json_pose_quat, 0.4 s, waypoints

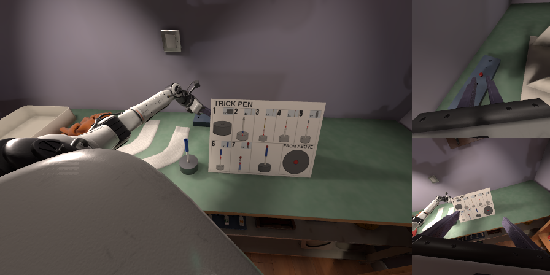R 365 -139 504, 58 57 -58, 46 -82 -33, 128. L 627 537 82, 72 -20 -67, -28 -96 0, 28. Head 46 43. Camera 127 60 556, 50 53 -68, 72 -69 0
{"right": {"position": [0.365, -0.139, 0.504], "rotation": [0.258, -0.876, -0.154, -0.378], "gripper": 0.128}, "left": {"position": [0.627, 0.537, 0.082], "rotation": [0.055, 0.904, -0.129, 0.404], "gripper": 0.028}, "head": [0.808, 0.753]}

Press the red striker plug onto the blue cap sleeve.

{"right": {"position": [0.366, -0.139, 0.504]}, "left": {"position": [0.673, 0.523, 0.054]}}
